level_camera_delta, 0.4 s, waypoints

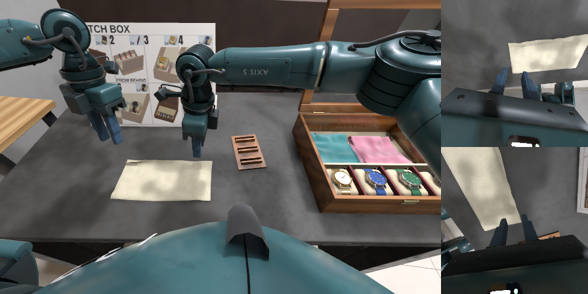R -57 365 318, -7 100 -7, 9 8 99, 30. L -256 310 304, 1 98 -22, 94 -8 -33, 30. Base. Head 6 49. Camera 431, 0 75 66, 100 0 0

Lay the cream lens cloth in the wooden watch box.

R500500475509526506507 L500504504499497498504 B500501500 E500500
